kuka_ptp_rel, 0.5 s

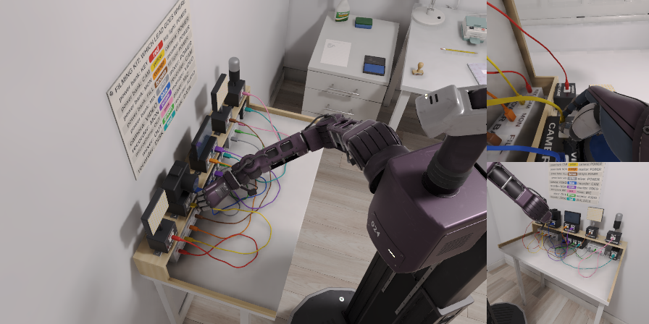R joints -25 48 7 92 -52 10 48, 428 -420 939, 67 -37 -64, 66 70 28, 1, tips 11 30 104, 17 49 106, 5 38 53, -8 34 48, -17 32 45. Torso joints 824. Base. Camera 556 296 2048, -22 -58 -78, -93 36 0

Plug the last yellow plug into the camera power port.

PTP_REL {A1 -0.22, A2 -2.43, A3 0.33, A4 1.62, A5 -1.01, A6 -4.54, A7 -1.33}
GRIP(0.0)
